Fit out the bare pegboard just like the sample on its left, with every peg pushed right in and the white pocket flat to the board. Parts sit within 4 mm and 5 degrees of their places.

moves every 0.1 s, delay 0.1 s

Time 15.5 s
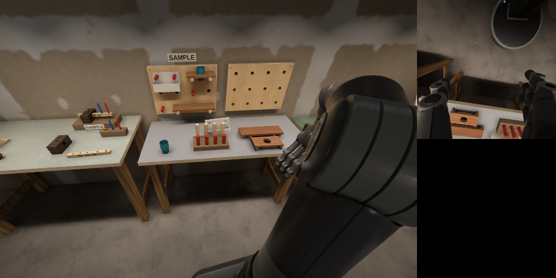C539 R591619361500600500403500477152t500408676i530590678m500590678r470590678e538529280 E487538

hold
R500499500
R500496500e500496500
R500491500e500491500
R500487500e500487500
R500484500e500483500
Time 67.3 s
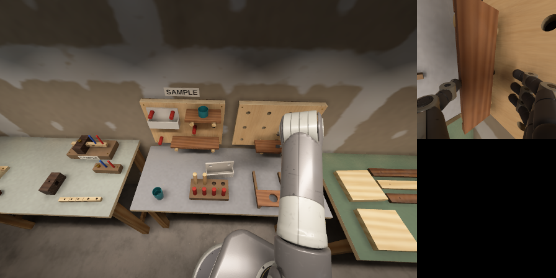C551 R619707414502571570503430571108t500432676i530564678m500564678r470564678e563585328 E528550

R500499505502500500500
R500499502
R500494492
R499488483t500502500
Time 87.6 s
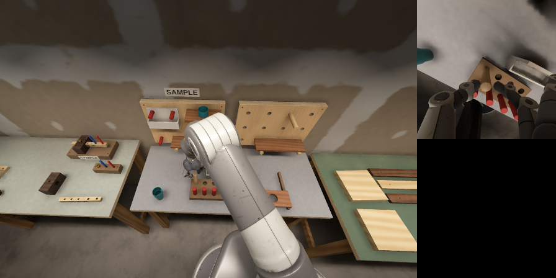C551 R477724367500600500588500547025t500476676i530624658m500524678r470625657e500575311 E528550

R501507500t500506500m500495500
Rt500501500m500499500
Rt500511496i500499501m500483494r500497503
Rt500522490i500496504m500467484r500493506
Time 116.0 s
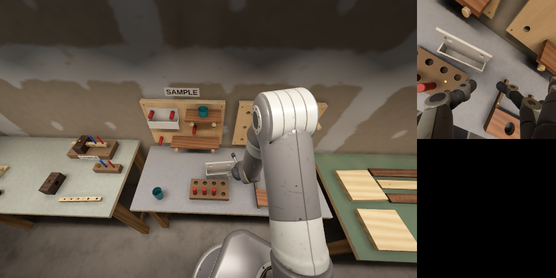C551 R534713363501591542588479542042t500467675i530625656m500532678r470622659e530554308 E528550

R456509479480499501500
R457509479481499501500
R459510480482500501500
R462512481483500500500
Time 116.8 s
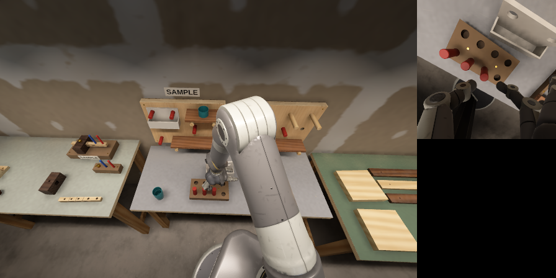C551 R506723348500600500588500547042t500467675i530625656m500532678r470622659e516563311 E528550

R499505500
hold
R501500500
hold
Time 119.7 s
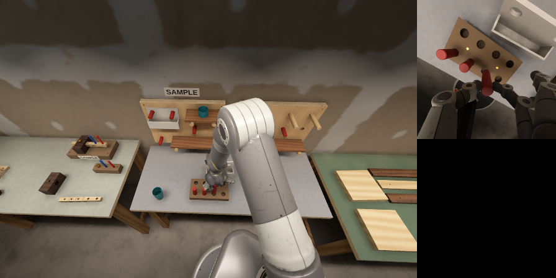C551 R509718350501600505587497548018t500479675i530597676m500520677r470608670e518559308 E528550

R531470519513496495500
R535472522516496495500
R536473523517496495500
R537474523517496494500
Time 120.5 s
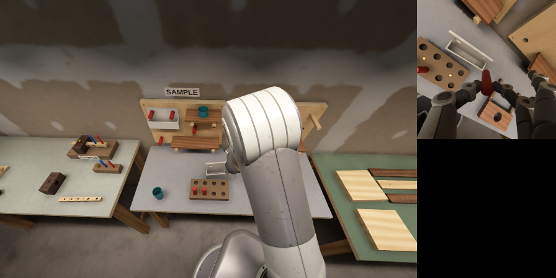C551 R539695370511586550578462549018t500479675i530596676m500520677r470608670e518546295 E528550

R538475524517496494500e502502504
R538475524517496495500e506504508
R538475524518496495500
R539475524518495494500
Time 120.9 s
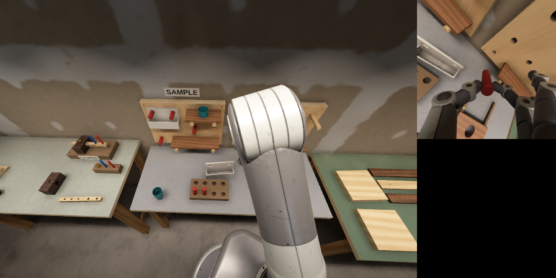C551 R558682383513566574570441540018t500479675i530596676m500520677r470608670e521548298 E528550

R538475524518495494500
R537475524518496495500
R535477523518496495500e518517523
R530481519518495495500e518521526
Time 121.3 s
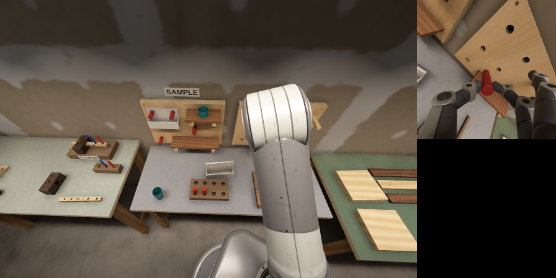C551 R572671393512546588563428529018t500479675i530596676m500520677r470608670e529553306 E528550

R525485516518495495500
R519489512518496495500
R515492510518496495500
R512494510517495495500
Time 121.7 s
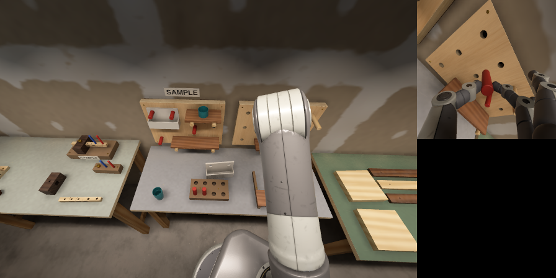C551 R583664400507518598554417511018t500479675i530596676m500520677r470608670e539563317 E528550

R511495512516496496500
R509497515512497498500e518524515
R506498517508498498500
R502499515504499499500
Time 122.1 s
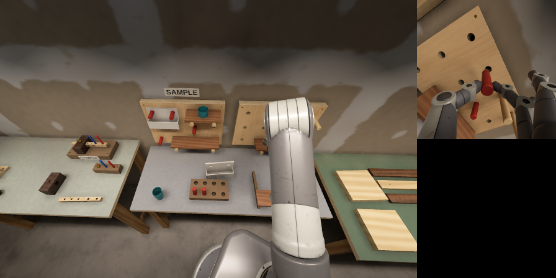C551 R587662405503501600550414499018t500479675i530596676m500520677r470608670e547572324 E528550

R500500511
R500500505
hold
hold
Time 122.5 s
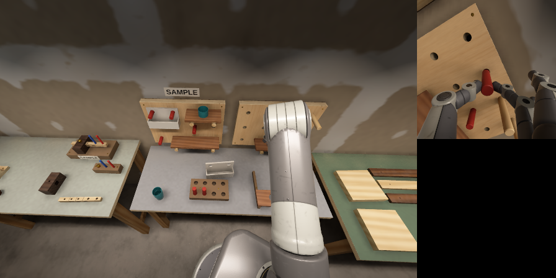C551 R587662409502498600550413497018t500479675i530596676m500520677r470608670e547573324 E528550

R500500500
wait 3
R501500501
R501500503
R501499505
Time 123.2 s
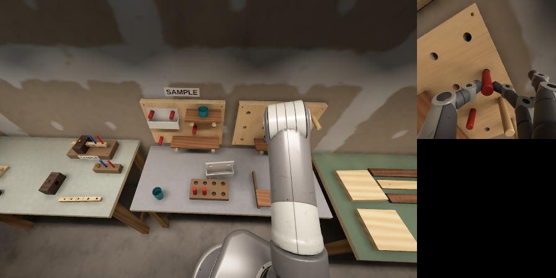C551 R588662410503498600550413497018t500479675i530596676m500520677r470608670e547574324 E528550

R501499505
R501500505
R500500505
R500500506
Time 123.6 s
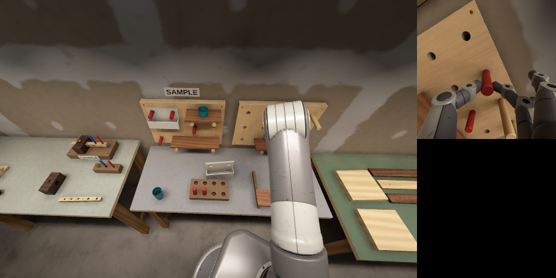C551 R588662413502498600550413497018t500479675i530596676m500520677r470608670e547574325 E528550

R500500505
R500500505
R500500506
R500500504
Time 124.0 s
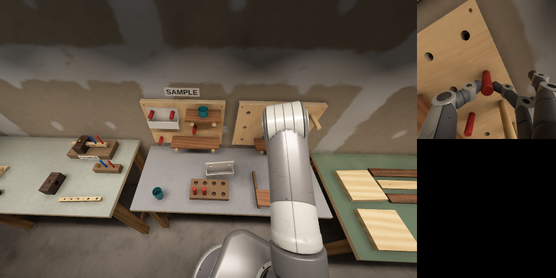C551 R588662415502498600550413497018t500479675i530596676m500520677r470608670e546575325 E528550

hold
hold
R500500503t500521491i500499500m500464482
R500500506t500507498m500487496
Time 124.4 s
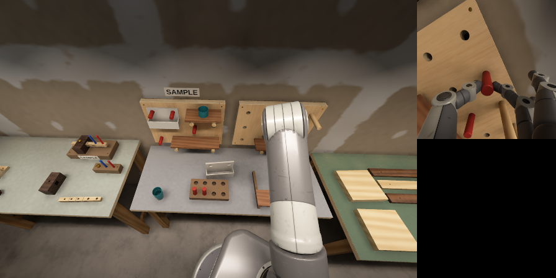C551 R588662416503498600550413497018t500479675i530595676m500520678r470608670e546575325 E528550

R500500507t500499500i500501500m500501500
R501500507t500498500i500501500m500502500
R501500505t500497500m500503500e496503502
R500500503t500497500m500503500
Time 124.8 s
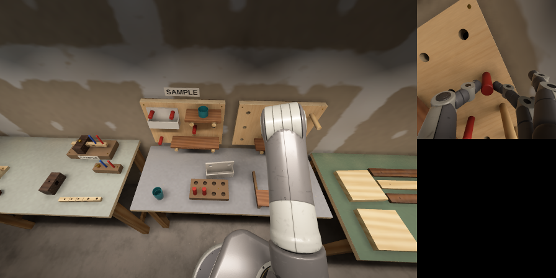C551 R588662419503498600550413497024t500476675i530596676m500523678r470608670e545577326 E528550

R499499502t500490500i500514492m500508500r500508494
R500499500i500518489r500511492
R500499489i500522486r500509493
R499501477i500516489r500505496
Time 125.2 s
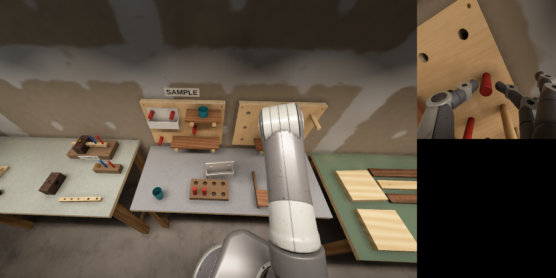C551 R588662417503498600550413497040t500468676i530614666m500531678r470615665e545576325 E528550

R495507474i500510492r500505496
R492514478
R492515493i500502498r500505496e500510505
R493511507i500505496r500505495e495512506
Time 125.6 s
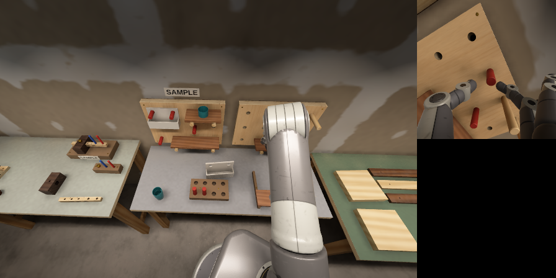C551 R585667410503498600550413497041t500466676i530621661m500531678r470620661e547577326 E528550

R497506514r500505495
R499503516i500503497
R500501516r500503497
R500500517
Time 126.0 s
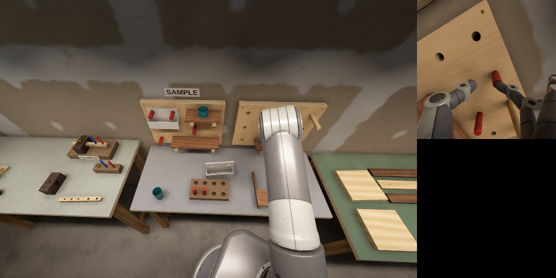C551 R584668415503498600550413496041t500466676i530624657m500530676r470619662e546580329 E528550

R500502521r500503497
R499503523m500503504r500503497
R499504522m500504506r500503497
Rm500505508
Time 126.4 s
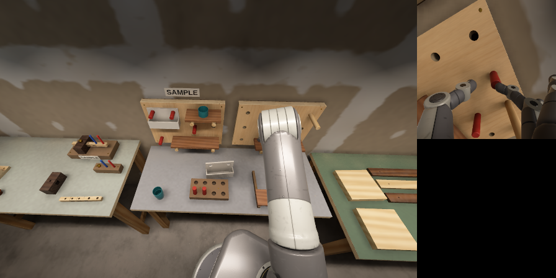C551 R585668418504496600549413494039t500466676i530625657m500529673r470616664e546582331 E528550

R498504521r500505496
Rm500506509r500506495
R498504521m500507510r500506495
R498503516m500508510r500505496
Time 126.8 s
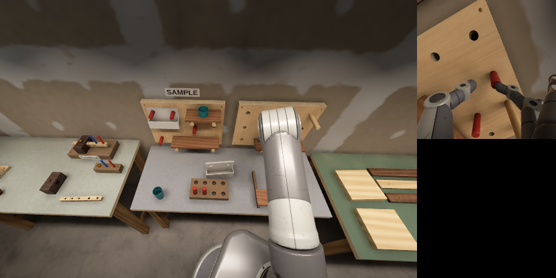C551 R585668417505495600549413493039t500466676i530625657m500529674r470619662e546582331 E528550

R498503510r500505496
R496503499495498501500m500508508r500504496e494492496
R492503486494498501500m500508506e491488494
R482506475492500502500m500505502r500503497e486482491
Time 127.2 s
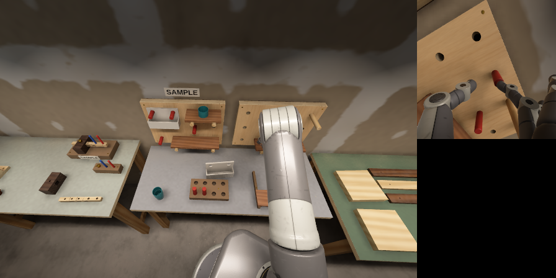C551 R583669411504499600550413497047t500466676i530625657m500537684r470621660e545579327 E528550

R474509466489502504500m500497497e479478487
R465513467486503504500m500494494e471475484
R459516471484504504500r500505496e466474480
R457518473484504505500e465474478
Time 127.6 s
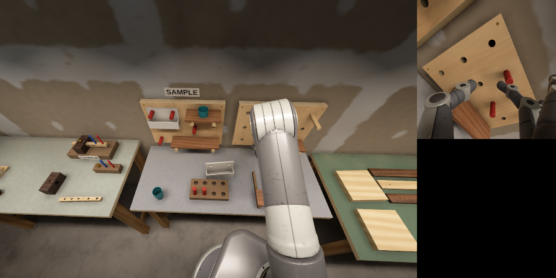C551 R566676396508521597556418513042t500466676i530625657m500532678r470624658e533569320 E528550

R456518472483504505500r500502498e467476475
R456517472483504505500
R456517473483504505500
R457518473484505505500
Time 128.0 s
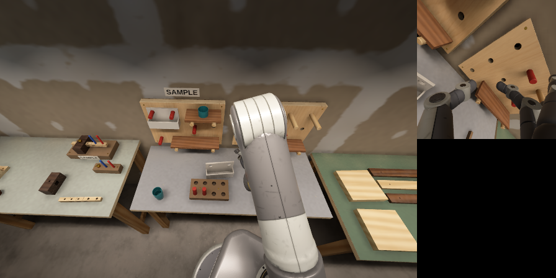C551 R547685383511545588563428528042t500466676i530625657m500532678r470625657e521559309 E528550

R456518473484505504500
R457517474483504504500
R457517474483504505500e481486475
R458518474483504505500e480491477
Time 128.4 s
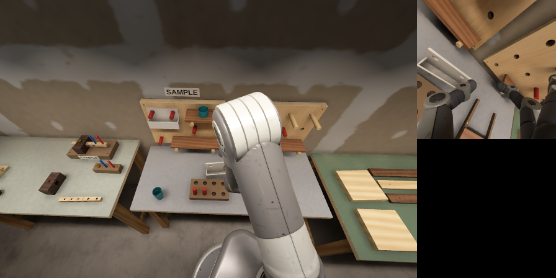C551 R530692373513564576569439539042t500466676i530625657m500532678r470625657e512552299 E528550

R457518474483504505500
R457518474483505505500
R459518475484505505500
R462518477483504505500
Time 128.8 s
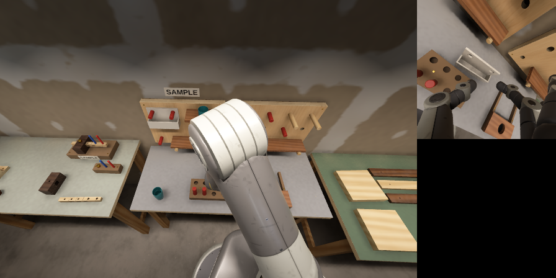C551 R511701361512581557577456547042t500466676i530625657m500532678r470625657e502551290 E528550

R466518480483504505500
R474518485483504505500
R480518489482504505500
R485517492482505505500
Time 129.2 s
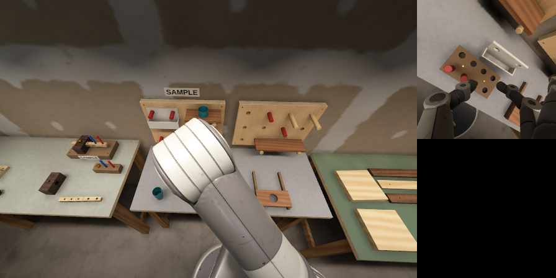C551 R498709353508594533582475551042t500466676i530625657m500532678r470625657e488557283 E528550

R488517494483505505500
R490518494483504505500
R492520494484504505500
R494521496488504504500
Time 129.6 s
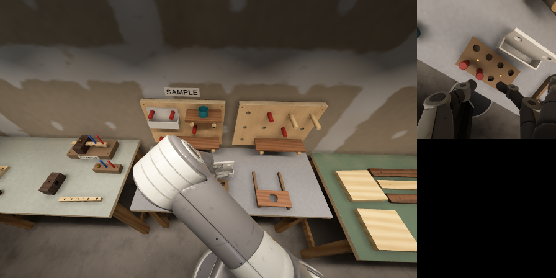C551 R493717349503600508587493549042t500466676i530625657m500532678r470625657e481568288 E528550

R495520497492502503500
R497516498495501502500
R500511499
R501506499
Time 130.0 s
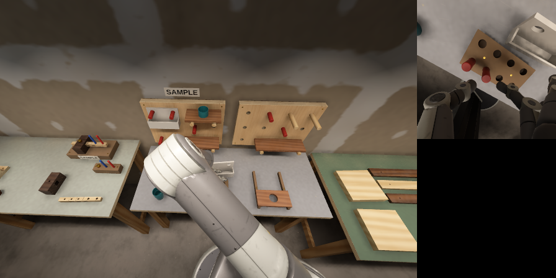C551 R491725348500600500588500547042t500466676i530625657m500532678r470625657e482574294 E528550

R500501500
hold
hold
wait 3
R501505500t500504500m500495500
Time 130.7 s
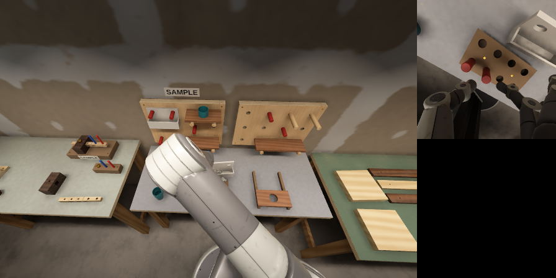C551 R491725349500600500588500547042t500466676i530625657m500532678r470625657e482574295 E528550

R501512500
R500519501t500504500m500495500
R500523500t500504500m500495500
R501520500t500504500m500495500
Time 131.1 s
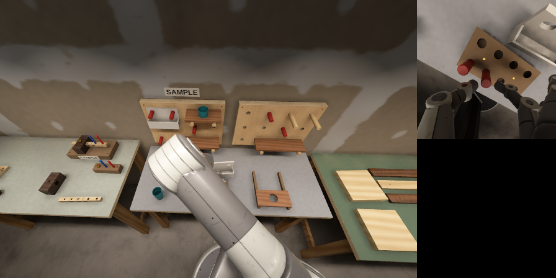C551 R492733349500600500588500547032t500471675i530625657m500526678r470625657e482579298 E528550

R500514500t500504500m500495500
R501507500t500504500m500495500
Rt500504500m500495500
Rt500504501m500495500
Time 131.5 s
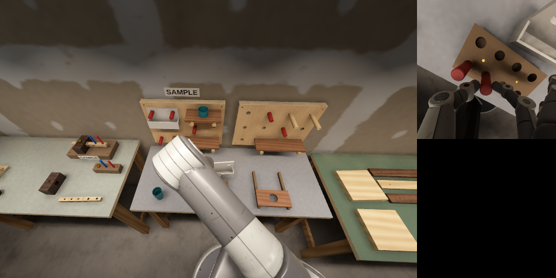C551 R492737349500600500588500547022t500475676i530625657m500521679r470625657e482582301 E528550

Rt500504499i500499501m500491497r500499501
Rt500516494i500494505m500474488r500494505
Rt500526487i500493506m500460477r500493506
Rt500529485i500492506m500457474r500492506
Rt500529486i500492506m500456474r500492506
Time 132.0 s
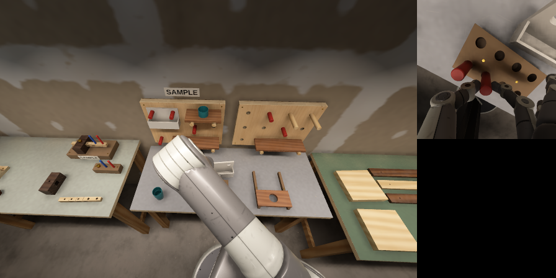C551 R492737349500600500588500547018t500477675i530619662m500519678r470619662e482582301 E528550

R500499500i500492506r500492506
R500494500i500492505r500492505
R500487500i500492505r500492505
R500476500i500492505r500492505
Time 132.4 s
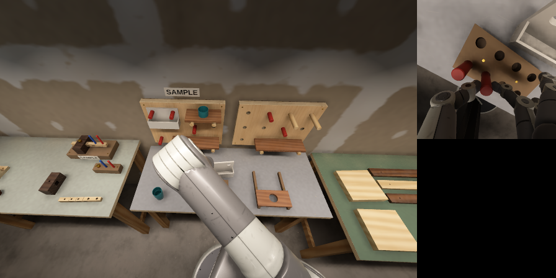C551 R492735349500600500588500547018t500478675i530609669m500519678r470609669e482580299 E528550

R501467500501500500500i500492505r500492505
R505463504503499499500i500492504r500492504
R512462509506498497500
R520465515510497496500i500495502r500496502
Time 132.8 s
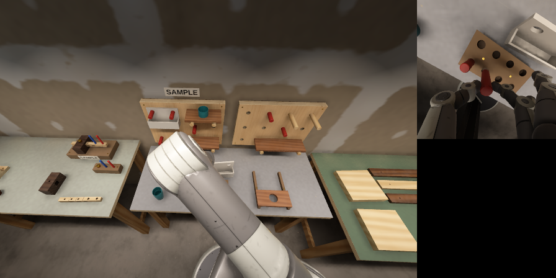C551 R493720350501600504588497548018t500478675i530599674m500519678r470599675e484568292 E528550

R526469520513496496500i500496502r500496501
R530471523515496495500
R532471525517496495500
R530473524517496495500
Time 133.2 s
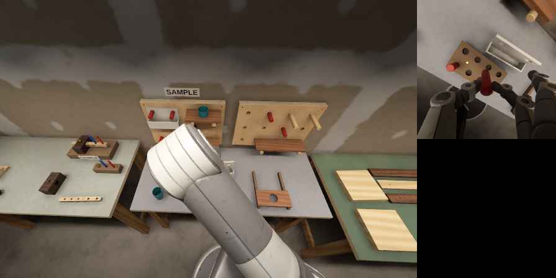C551 R505706360507597525584481551018t500478675i530595676m500519678r470594676e492556288 E528550

R531474523516496495500
R532474524516496494500
R532473526517496494500e547481510
R531472526518495495500e543486508
